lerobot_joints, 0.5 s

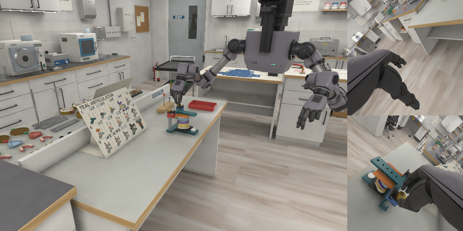R joints 9 36 118 41 -84 0, 498 -371 173, 1 -2 -100, 95 31 0, 23, tips 15 28 124, 22 66 125, 5 66 125, -11 40 66, -27 38 59. L joints 7 41 129 40 -89 16, 470 360 214, 0 0 -100, -98 18 0, 96, tips 15 10 124, 26 -103 125, 5 -104 125, -11 -40 66, -27 -37 59. Torso joints 733. Base. Camera 1635 516 650, -72 -59 -37, -64 77 0
{"right_j1.pos": 9.2, "right_j2.pos": 36.1, "right_j3.pos": 118.2, "right_j4.pos": 41.5, "right_j5.pos": -84.0, "right_j6.pos": 0.2, "right_grip.pos": 24, "right_thumb_x.pos": 14.9, "right_thumb_y.pos": 27.6, "right_thumb_z.pos": 124.4, "right_index_x.pos": 22.1, "right_index_y.pos": 65.8, "right_index_z.pos": 125.2, "right_middle_x.pos": 5.0, "right_middle_y.pos": 65.8, "right_middle_z.pos": 125.3, "right_ring_x.pos": -11.3, "right_ring_y.pos": 40.2, "right_ring_z.pos": 65.8, "right_little_x.pos": -27.1, "right_little_y.pos": 37.7, "right_little_z.pos": 59.4, "left_j1.pos": 7.0, "left_j2.pos": 40.6, "left_j3.pos": 128.5, "left_j4.pos": 40.1, "left_j5.pos": -88.7, "left_j6.pos": 15.9, "left_grip.pos": 100, "left_thumb_x.pos": 14.8, "left_thumb_y.pos": 10.0, "left_thumb_z.pos": 123.7, "left_index_x.pos": 25.7, "left_index_y.pos": -103.3, "left_index_z.pos": 124.8, "left_middle_x.pos": 5.0, "left_middle_y.pos": -104.0, "left_middle_z.pos": 125.4, "left_ring_x.pos": -11.3, "left_ring_y.pos": -40.0, "left_ring_z.pos": 65.7, "left_little_x.pos": -27.0, "left_little_y.pos": -37.4, "left_little_z.pos": 59.4, "t1.pos": 732.8, "forward.pos": 0.0, "left.pos": 0.0, "turn_left.pos": 0.0}

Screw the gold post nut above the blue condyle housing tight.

{"right_j1.pos": 25.8, "right_j2.pos": 37.6, "right_j3.pos": 95.4, "right_j4.pos": 76.8, "right_j5.pos": -104.3, "right_j6.pos": -59.0, "right_grip.pos": 24, "right_thumb_x.pos": 14.9, "right_thumb_y.pos": 28.1, "right_thumb_z.pos": 124.5, "right_index_x.pos": 21.8, "right_index_y.pos": 65.0, "right_index_z.pos": 125.3, "right_middle_x.pos": 5.0, "right_middle_y.pos": 65.9, "right_middle_z.pos": 125.3, "right_ring_x.pos": -11.5, "right_ring_y.pos": 39.8, "right_ring_z.pos": 65.4, "right_little_x.pos": -27.3, "right_little_y.pos": 37.6, "right_little_z.pos": 58.9, "left_j1.pos": 7.0, "left_j2.pos": 40.5, "left_j3.pos": 128.6, "left_j4.pos": 39.9, "left_j5.pos": -88.8, "left_j6.pos": 15.9, "left_grip.pos": 100, "left_thumb_x.pos": 14.9, "left_thumb_y.pos": 10.2, "left_thumb_z.pos": 123.8, "left_index_x.pos": 25.8, "left_index_y.pos": -103.3, "left_index_z.pos": 124.8, "left_middle_x.pos": 5.0, "left_middle_y.pos": -104.5, "left_middle_z.pos": 125.4, "left_ring_x.pos": -11.4, "left_ring_y.pos": -40.0, "left_ring_z.pos": 65.8, "left_little_x.pos": -27.4, "left_little_y.pos": -37.8, "left_little_z.pos": 59.0, "t1.pos": 732.7, "forward.pos": 0.1, "left.pos": 0.0, "turn_left.pos": 0.0}
